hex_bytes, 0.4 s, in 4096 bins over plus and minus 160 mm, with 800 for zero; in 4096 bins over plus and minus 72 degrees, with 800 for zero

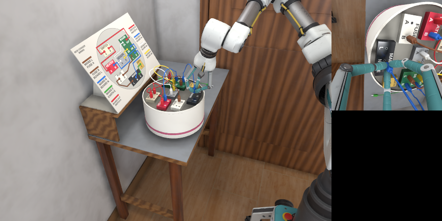R 85 616 922, -19 94 27, -65 -33 68, 6, tips 0 -5 198, 10 6 199, -10 7 198. Base. Camera 1553, -4 61 79, 100 7 0

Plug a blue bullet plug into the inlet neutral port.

7FB80B7E2800800800FBD800800800800800800800800800800800800
